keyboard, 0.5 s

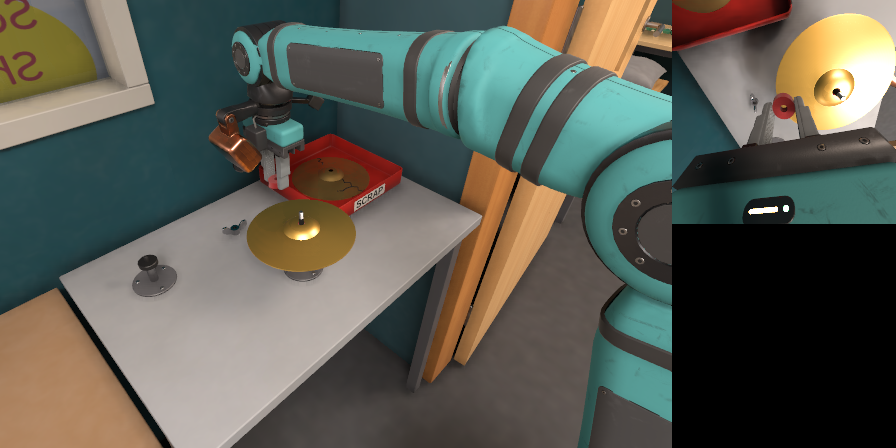R -103 422 638, -1 100 0, 72 1 -70, 29. Camera 587, 1 64 77, 100 -2 0

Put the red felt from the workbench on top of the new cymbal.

> d36 f5 s51 x3
